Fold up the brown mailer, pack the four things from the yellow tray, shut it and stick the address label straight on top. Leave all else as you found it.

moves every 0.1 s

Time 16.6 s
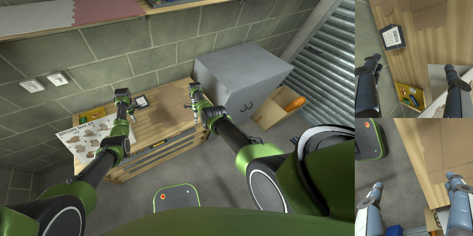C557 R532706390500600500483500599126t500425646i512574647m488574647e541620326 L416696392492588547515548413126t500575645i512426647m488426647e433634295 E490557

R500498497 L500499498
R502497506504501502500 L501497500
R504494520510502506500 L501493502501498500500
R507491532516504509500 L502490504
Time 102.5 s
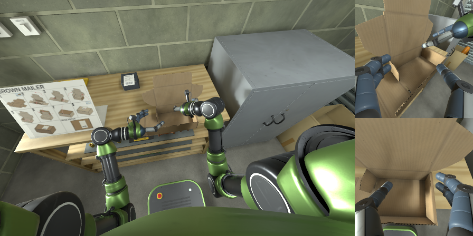C557 R510638360487569571595488528090t500446646i512553647m488554647e549658266 L468636336558529576580492441095t500557645i512445647m488445646e445659230 E490557

R485530495477494493500 L479511473477490500500
R485543499478493494500 L479513475477490501500
R487554502479491496500 L480514476477490501500
R492563506482490499500 L481516477477489501500
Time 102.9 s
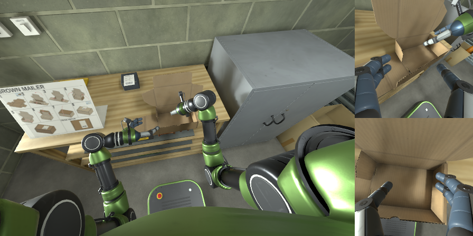C557 R505650359488585552592490538090t500446646i512553647m488553647e547656274 L461641328550548572586479454095t500557645i512445647m488445646e447658226 E490557

R497564508485489502500 L482517479478488501500
R501548507 L484518482478488502500
R501528504495495502500 L485518484479487502500
R501510501 L487518487479486502500
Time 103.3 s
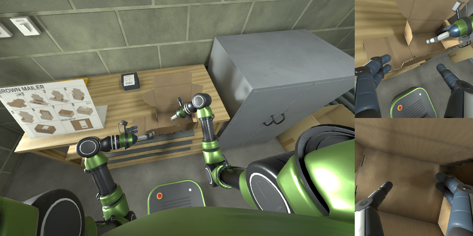C557 R504667361483591539588497548090t500446646i512553647m488553647e547656274 L456647322540565565592472472095t500557645i512445647m488445646e449658223 E490557

L487518488479485502500
L489518491479485502500
R500501499 L490518493479486502500
R500506500 L491517495479486503500
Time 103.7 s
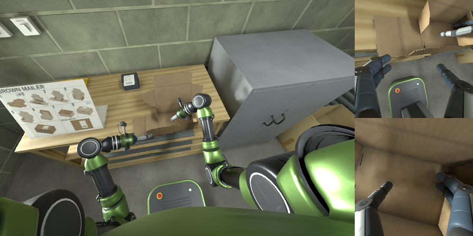C557 R504668361482591538588497548090t500446646i512553647m488553647e547656274 L452653319529579553595469494095t500557645i512445647m488445646e449658223 E490557

R500511500 L492517497479487504500
R500514499 L493517497479488505500
R501513499 L494517498479489506500
R501511498 L494516499479489507500
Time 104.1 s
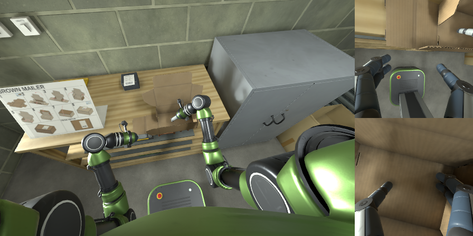C557 R504670362482590539587496548091t500446646i512553647m488554646e548656273 L449659318519591537596475513095t500557645i512445647m488445646e446658227 E490557

Rm500499501 L495517501479490507500
R501510499 L498519506485493505500
Rm500498501 L500520512491496503500
L497515520
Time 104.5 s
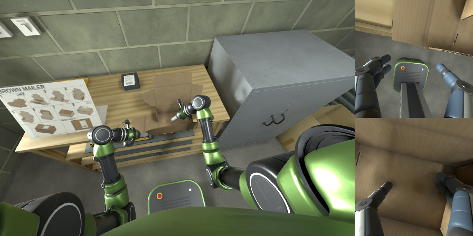C557 R504670362482590539587496548091t500446646i512553647m488554646e548656273 L447665319511597521595484525095t500557645i512445647m488445646e444659233 E490557

L493508527498500500500
L492501532
Rm500497502 L495499536498501500500
L502498536498501501500
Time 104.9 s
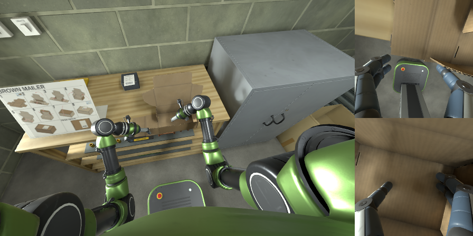C557 R504670362482590539587496548091t500446646i512553647m488554646e548656274 L445667328511598518595484526095t500557645i512445647m488445646e442658242 E490557

L509498536498502501500t500499500
L516498534498502501500
Rt500500499 L522498530497502501500
Rm500496502 L528498525497502501500
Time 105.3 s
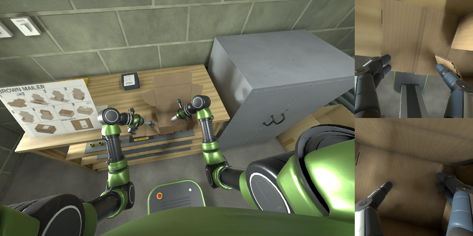C557 R504670362483590539588496548091t500446645i512553647m488554646e548656273 L449666339510598515596486524094t500556645i512445647m488445646e440657253 E490557

L532498519497502500500
L535498512497502500500t500501500
Rt500500501 L536499504496502500500
L535499497496502500500t500502500
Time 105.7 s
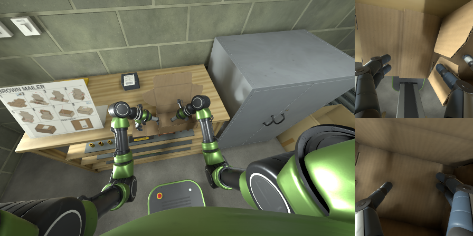C557 R504670362484590540588495548091t500446645i512553647m488554647e548656273 L459666344510599511597488522094t500556645i512445647m488445646e442655259 E490557

Rm500495502 L533500490495502500500
L528500486495501500500
L523500484
L517500483497500500500
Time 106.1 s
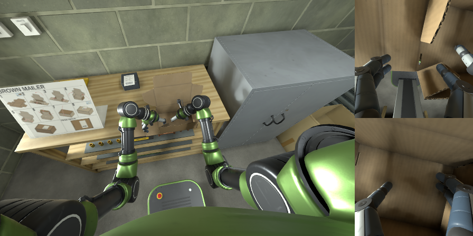C557 R504670362483590540588495548091t500446645i512553647m488554647e548656273 L468666340510599506597489521095t500557646i512445647m488445646e444656258 E490557

Rt500501501m500495501 L513500484
L508500488
L503500495
L494500507501500500500
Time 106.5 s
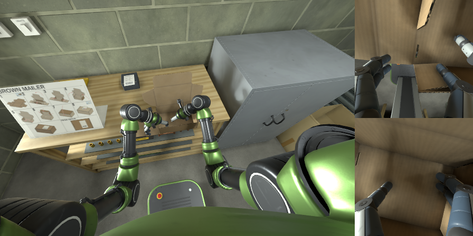C557 R504670362483590539588496548091t500446646i512553647m488554646e548656273 L471666336510599505597489522094t500556646i512445647m488445646e445656256 E490557

Rt500501500m500494501 L485500518503500500500t500501500
L477499522504500500500
L472499520505500500500
Rt500502500 L468499513505499500500
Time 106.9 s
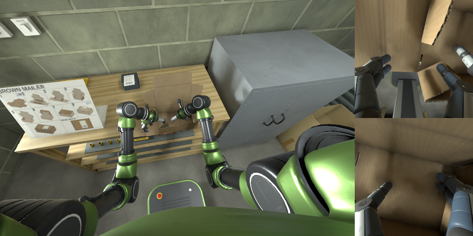C557 R504670362483590539588496548091t500445645i512553647m488553646e548656273 L466666342510599508597488522095t500557646i512445647m488445646e443655259 E490557

Rm500494502 L466500508505499500500
L465498506t500499500
L467496506
L476496505
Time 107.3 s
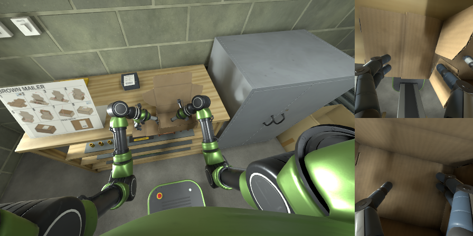C557 R504670362483590539588495548091t500446645i512553647m488554646e548656273 L455665344511599512597487522095t500557645i512445647m488445646e441655259 E490557

Rm500493502 L487497504
Rt500502501
hold
hold
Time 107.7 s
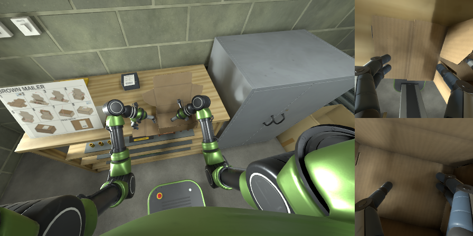C557 R504670362483590539588495548091t500446646i512553647m488554646e548656273 L452665345510599512597487522095t500557645i512445647m488445646e440655261 E490557

hold
Rm500492502 L485489498507501499500t500492500i500508500m500508500
L471480497515503498500t500488500i500512500m500512500
L462474495521504498500t500499500i500501500m500501500
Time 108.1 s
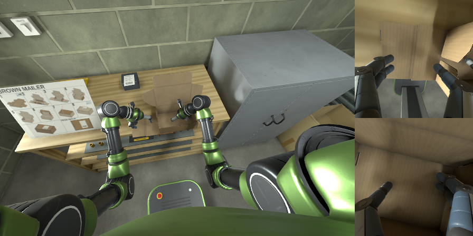C557 R504670362483590539588495548091t500445646i512553647m488554647e547656273 L446661345512597521597484519078t500548646i512453647m488453646e439655259 E490557

L463475495524505498500t500491500i500507500m500508500
L469479494524506499500t500496500i500504500m500504500
L475483495524507500500t500491500i500507500m500507500
Rt500502500 L481487495524508501500t500480497i500517499m500516499
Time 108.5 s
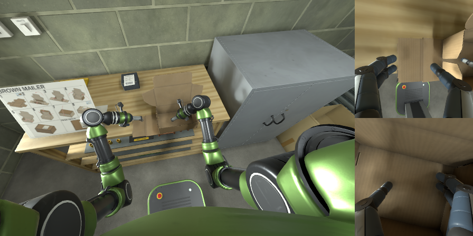C557 R504670362483590539588495548090t500446646i512553647m488554647e548656273 L437654344515588544597479508067t500542646i512458647m488458646e437657253 E490557

Rm500491501 L485490495524508501500t500501500i500501500m500501500
L489493495523508501500t500506500i500496500
L491495495523509501500
L493496495523509502500m500496500
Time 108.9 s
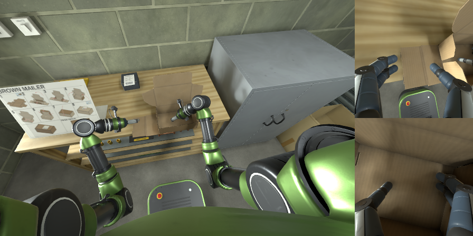C557 R504670362483590539588495548091t500445645i512553647m488554646e548656273 L433652343520575564598480493068t500543645i512458647m488458646e439658244 E490557

L495498495523509502500
L497499495523509502500m500499500
L498500495523509502500
Rt500503501 L499501495523509502500
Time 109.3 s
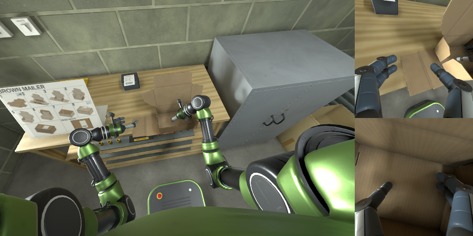C557 R504670362483590539588495548091t500445645i512553647m488554646e548656274 L432651342525557578597486479069t500544645i512457647m488457646e442659237 E490557

Rm500490502 L500502495523509502500
L501504495524509502500
L502505495524510502500
L503505495524509502500
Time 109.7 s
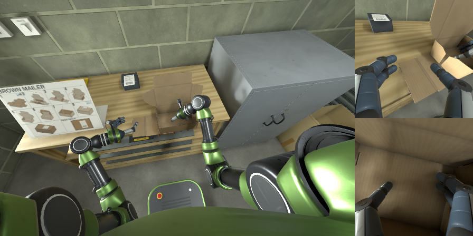C557 R504670362483590539588496548091t500446646i512553647m488554647e548656274 L432652340533536587594495466069t500544645i512457647m488457646e445659232 E490557

Rt500503500 L504505495523509502500
L504506494523508502500
L505507494523508502500
L506508494524508502500
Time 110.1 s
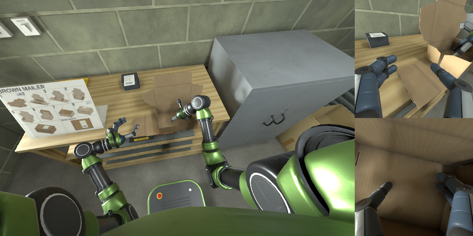C557 R504670362483590540588495548090t500446645i512553647m488554647e548656274 L433653339541514590591506458069t500544645i512457647m488457646e448658230 E490557

L506509493524508502500
Rm500489502 L507510493524507502500
L507510492524506502500
Rm500489502 L508511492524505502500
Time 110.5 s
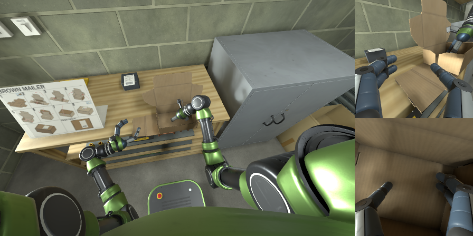C557 R504670362483590540588495548090t500446645i512553647m488554647e548656274 L436656336548491588587520455069t500544645i512457647m488457646e448658229 E490557

Rm500489501 L508512491525505501500
L508513490525503501500
Rm500488501 L508514489525502502500
L508514488525500502500
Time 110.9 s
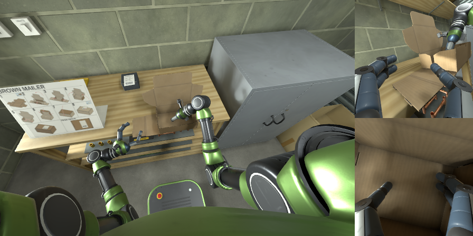C557 R504670362483590540588495548091t500445645i512553647m488554646e548656273 L438659333551469580585533459069t500544645i512457647m488457646e448658229 E490557

L507515487525499503500
Rt500504501 L506515486524498503500
L504516484524497504500
L502516483524495504500
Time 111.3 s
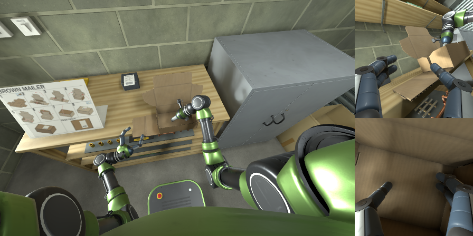C557 R504670362483590540588495548091t500445645i512553647m488554646e548656274 L440663328550450570584545472069t500544645i512457647m488457646e448658229 E490557

L500516482523494505500
L497516481523492506500
Rm500488501 L494516480522491508500
L490516480521491510500
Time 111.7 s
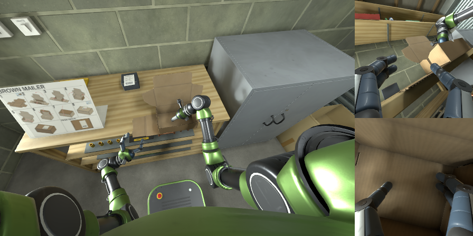C557 R504670362483590539588496548091t500445645i512553647m488554646e548656274 L438668322549437560583556492069t500544645i512457647m488457646e448658230 E490557

L487517480519490512500
L481517482513491515500
Rt500505501m500487502 L477518486505491516500
L478514497495493513500
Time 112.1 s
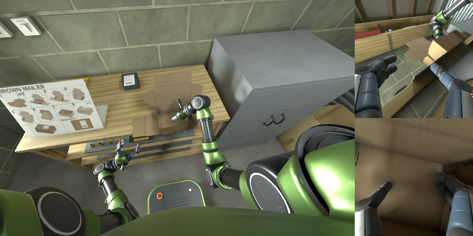C557 R504670362483590539588496548091t500445646i512553647m488554646e548656274 L432674316553437557573568507069t500544645i512457647m488457646e447659231 E490557

L483510508485495509500
L489505518479497504500
L494502523476498500500
L498500526475499497500
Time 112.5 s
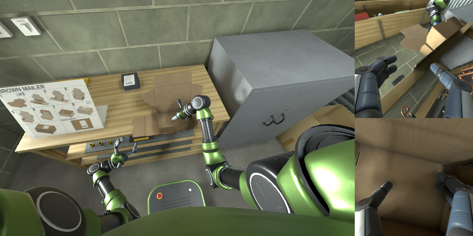C557 R504670362483590539588496548090t500446646i512553647m488554647e548656274 L429676322553453570570572495069t500544645i512457647m488457646e448659231 E490557

L500499528475499496500
L501499530475498495500
Rt500505500m500486501 L502496529476498495500
L500484522481498494500
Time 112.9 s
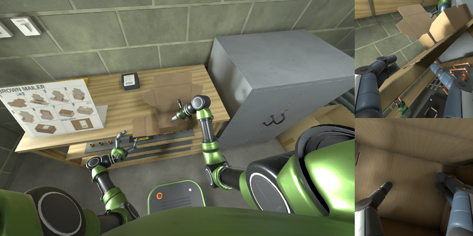C557 R504670362483590539588496548090t500446646i512553647m488554646e548656274 L429676331550471582574564478069t500544645i512457647m488457646e447659231 E490557

L498471513486499493500
L498461506489500490500
L501458504488502486500
L505458504486503482500
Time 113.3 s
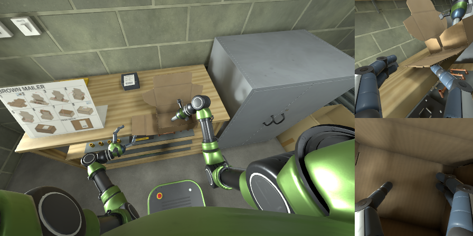C557 R504670362483590540588495548090t500446645i512553647m488554646e548656274 L428664334547477585580552469070t500544645i512457647m488457646e448659230 E490557

L510460505485504481500
L514462506485504480500
L518463508484505481500
Rt500504501m500485502 L523465509484506481500
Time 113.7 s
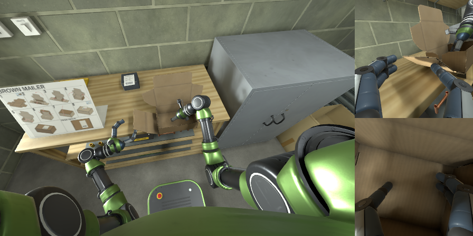C557 R504670362483590540588495548090t500446645i512553647m488554646e548656274 L432653336547483587587528459070t500544645i512457647m488457646e448658230 E490557

L527467511484507483500
L533470512483508485500
Rm500485501 L536474513482508488500
L540478513481508490500t500500501
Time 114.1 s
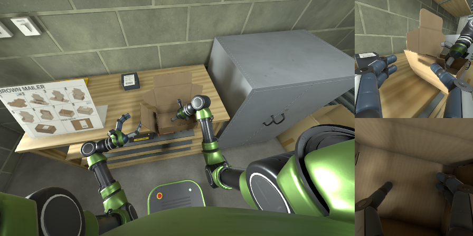C557 R504670362483590540588495548090t500446645i512553647m488553647e548656274 L442644339552491585586505449070t500544645i512457647m488457646e447659230 E490557

L542483513480507492500
L543487514480507493500
L542491515479506493500
L540497515478505493500
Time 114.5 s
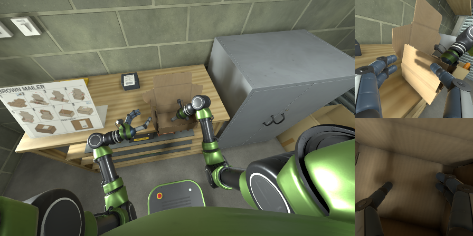C557 R504670362483590540588495548090t500446646i512553647m488553647e548656274 L456640344558506582581486444069t500544646i512457647m488457646e445659232 E490557

L538503515477503494500
L535511515477501496500t500500499
L531516517476499499500
L525521519476498501500t500501499
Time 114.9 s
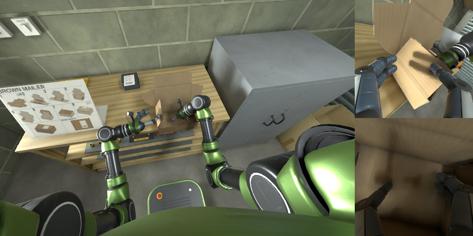C557 R504670362483590540588495548090t500446646i512553647m488553647e548656274 L466643349559524577580469449069t500543645i512457647m488457646e444659235 E490557

L520525520475498502500
Rt500505501 L514528520475498503500
L507530520475499504500
L500529517475500505500
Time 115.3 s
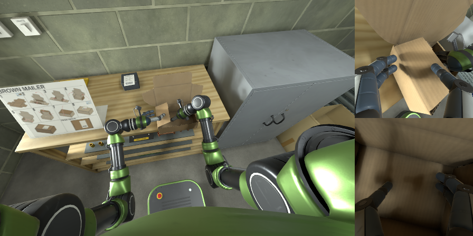C557 R504670362483590540587495548090t500446646i512553647m488553647e548656274 L470652355557545568581458460071t500545645i512457647m488457646e442658242 E490557

L494526514476500506500t500499501
L494518509482500505500
L496510505490500503500
Lt500496500
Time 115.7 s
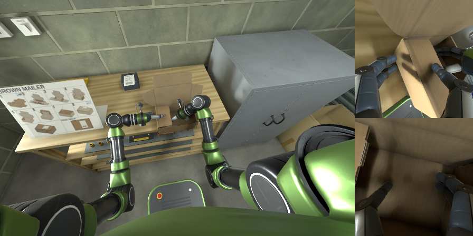C557 R504670362483590539587495548090t500446646i512553647m488553647e548656274 L469658357555560558583455467073t500547646i512457647m488457646e440657250 E490557

hold
Lt500495500
hold
Rt500505500
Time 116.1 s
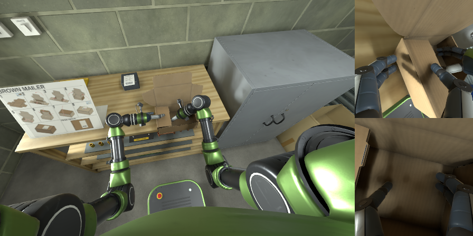C557 R504670362483590539587495548090t500446646i512553647m488553647e548656274 L469658357555560558583455467070t500545645i512457647m488457646e440657250 E490557

L500501501500500501500t500499500i500505500m500505500
L500503501499500503500t500501500
L500504501498500505500i500505500m500505500
L500504501497500506500i500505500m500505500
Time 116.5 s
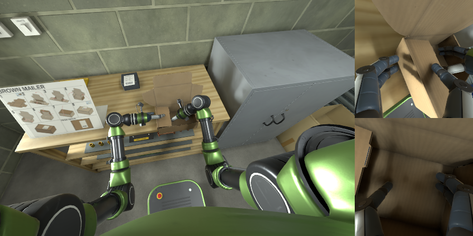C557 R504670362483590540587495548090t500446645i512553647m488553647e548656274 L469659357554562557584457468067t500547645i512462647m488462646e440657250 E490557

L500504501496500506500i500505500m500505500
L501504501496499507500i500505500m500505500
L502505501497498508500i500505500m500505500
L502505501497497509500t500499500i500505500m500505500
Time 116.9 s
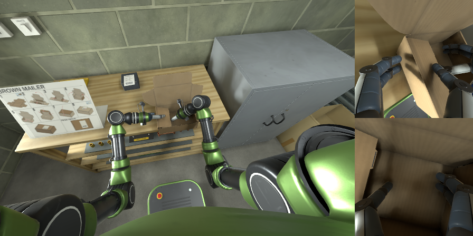C557 R504670362483590540587495548090t500446645i512553647m488553647e548656274 L469660358548568555588462470062t500547645i512468647m488468647e440657252 E490557

Rt500504501 L503506500497496509500i500505500m500505500
L503508500496495509500t500499500i500505500m500505500
L503509499496494509500t500499500i500505500m500505500
L503510499496494509500t500499500i500505500m500505500
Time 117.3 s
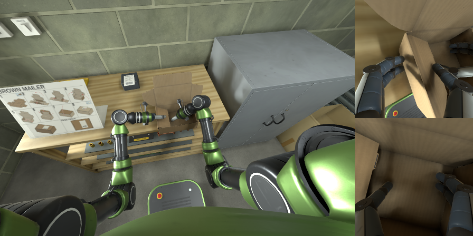C557 R504670362483590539587495548090t500446645i512553647m488553646e547656274 L469663357539574555592469476057t500548645i512473647m488474647e441657251 E490557

L502510498497494509500i500505500m500505500
L501510498497495508500i500505500m500505500
L500510498497494508500i500505500m500505500
L500507498495493508500i500505500m500505500
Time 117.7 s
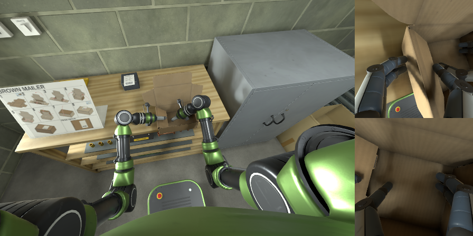C557 R504670362483590539587495548090t500446645i512553647m488553646e547656274 L469665357529579554596477483051t500548645i512479647m488479647e442657250 E490557

L500505497494490508500i500505500m500505500
L500504497494489509500i500505500m500505500
L500503497494488509500i500505500m500505500
Rt500504501 L499503497494488509500i500505500m500505500
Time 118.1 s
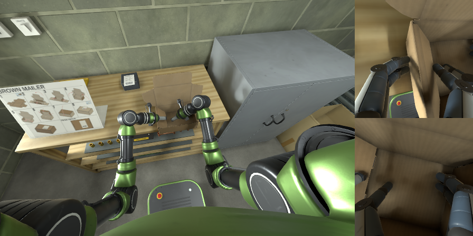C557 R504670362483590539587495548090t500446646i512553647m488553646e547656274 L469667356515585551599485496046t500548645i512484647m488485647e443657250 E490557

L499502497493488508500i500505500m500505500
Rm500486501 L499502498493488508500i500506500m500505500
L500502498493488509500i500506500m500505500
L500503498493488509500i500506500m500505500
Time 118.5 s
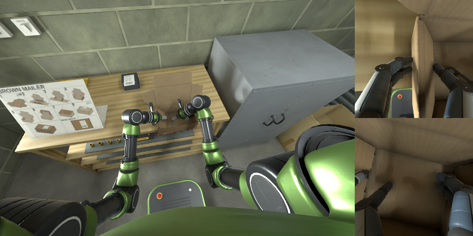C557 R504670362483590539587496548090t500446646i512553647m488553646e547656274 L468667355501589546599494510040t500548645i512490647m488491647e445657251 E490557

L500502498495489508500i500501500m500505500
L500502498t500494500i500504498m500503498
L500501499t500481499i500512494m500511495
L500501500499499501500t500469495i500520490m500518490
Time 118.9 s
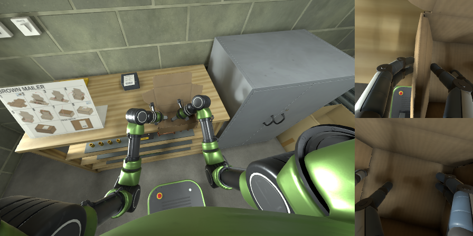C557 R504670362483590539587496548090t500446646i512553647m488553646e547656273 L468668354493590542598500518027t500539645i512495645m488495646e446657252 E490557

Rt500504500 L500500500t500470493i500521488m500521488
Lt500474493i500523488m500523488
Lt500475493i500526487m500526487
Lt500478493i500526487
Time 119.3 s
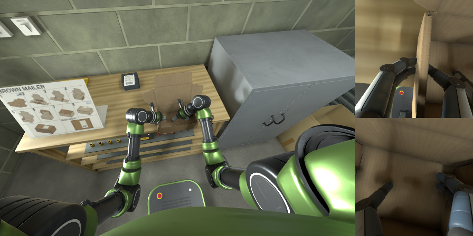C557 R505670362483590539587495548089t500447645i512553647m488554646e548656273 L467668354492591541598501518003t500522642i512502644m488501644e446657252 E490557

Rt500503501 Lt500483494
L503498500t500484494i500522487m500523487
Rt500501501m500485502 L501498499i500522487
L500498499
